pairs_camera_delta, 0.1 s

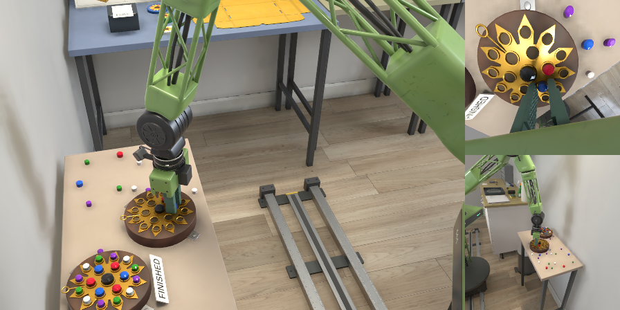R -135 122 1135, 0 78 63, 28 -60 75, 20. Camera 839, 0 -78 -63

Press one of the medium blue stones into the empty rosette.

position x=+0 y=+0 z=+0 rotation rx=-0.1 ry=+0.1 rz=-0.1 grip=+10
